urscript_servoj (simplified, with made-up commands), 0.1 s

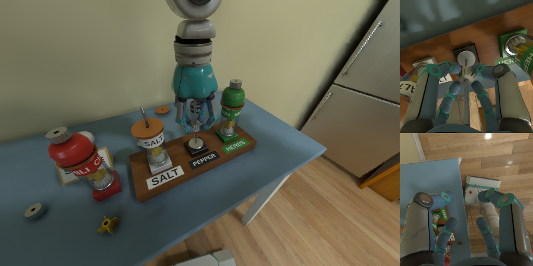R joints 77 110 -70 132 -71 85 76, 296 -414 1124, -1 0 -100, -80 59 1, 49, tips 0 -31 123, 32 0 123, 0 31 123, -32 0 123. L joints 92 10 -93 78 -86 70 38, 397 -61 941, 0 0 -100, 68 -73 0, 28, tips 0 20 123, 20 0 123, 0 -21 123, -21 0 123. Torso joints 527. Base. Head -13 42. Camera 158 -18 1128, 73 -16 -67, -22 -98 0
right: servoj([1.3487, 1.9138, -1.2166, 2.2956, -1.2406, 1.4750, 1.3235])
right: rq_move(155)
right: set_thumb([0.000, -0.031, 0.123])
right: set_index([0.032, 0.000, 0.123])
right: set_middle([0.000, 0.031, 0.123])
right: set_ring([-0.032, 0.000, 0.123])
left: servoj([1.6045, 0.1682, -1.6177, 1.3659, -1.5076, 1.2297, 0.6708])
left: rq_move(199)
left: set_thumb([0.000, 0.020, 0.123])
left: set_index([0.020, 0.000, 0.123])
left: set_middle([0.000, -0.021, 0.123])
left: set_ring([-0.021, 0.000, 0.123])
set_torso([0.527])
set_base([0.000, 0.000, 0.0000])
set_head([-0.2212, 0.7315])

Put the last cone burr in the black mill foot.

right: rq_move(154)
right: set_middle([0.000, 0.032, 0.123])
left: servoj([1.6068, 0.1692, -1.6153, 1.3645, -1.5050, 1.2324, 0.6684])
left: rq_move(175)
left: set_thumb([0.000, 0.028, 0.123])
left: set_index([0.027, 0.000, 0.123])
left: set_middle([0.000, -0.028, 0.123])
left: set_ring([-0.028, 0.000, 0.123])
set_base([0.000, 0.000, -0.0002])
set_head([-0.2217, 0.7288])
